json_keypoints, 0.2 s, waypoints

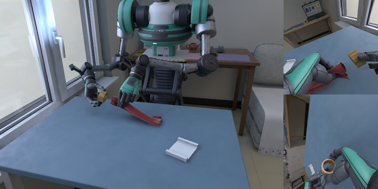R 485 -201 93, 37 93 -2, 50 -22 -84, 45, tips 15 15 124, 24 75 125, 6 75 125, -10 42 56, -22 42 51. L 491 -98 66, 1 -33 -94, -100 -4 1, 1, tips 14 -33 126, 23 -50 125, 7 -50 127, -10 -43 56, -22 -42 51. Base. Camera 1291 264 478, -88 -29 -39, -30 95 -3
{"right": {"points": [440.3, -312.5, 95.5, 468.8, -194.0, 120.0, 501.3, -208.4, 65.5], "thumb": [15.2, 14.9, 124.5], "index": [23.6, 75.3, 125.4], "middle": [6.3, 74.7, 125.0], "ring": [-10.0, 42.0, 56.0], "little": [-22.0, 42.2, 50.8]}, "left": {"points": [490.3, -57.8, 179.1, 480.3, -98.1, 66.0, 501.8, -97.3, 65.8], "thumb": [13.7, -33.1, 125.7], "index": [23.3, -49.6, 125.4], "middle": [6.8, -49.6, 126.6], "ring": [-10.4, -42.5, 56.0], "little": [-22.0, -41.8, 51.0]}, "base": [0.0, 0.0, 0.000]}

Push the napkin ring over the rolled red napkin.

{"right": {"points": [439.7, -308.7, 93.1, 471.8, -191.8, 111.4, 497.1, -203.0, 69.2], "thumb": [16.1, 33.3, 121.5], "index": [22.6, 66.8, 123.8], "middle": [6.2, 65.2, 122.4], "ring": [-10.1, 42.2, 55.9], "little": [-21.6, 42.2, 50.7]}, "left": {"points": [490.4, -57.7, 179.0, 481.1, -98.0, 66.0, 501.1, -97.2, 65.8], "thumb": [15.9, -52.3, 119.7], "index": [22.6, -45.1, 123.5], "middle": [5.5, -41.0, 122.3], "ring": [-10.6, -42.8, 55.8], "little": [-21.6, -41.9, 51.1]}, "base": [0.1, -0.1, 0.000]}
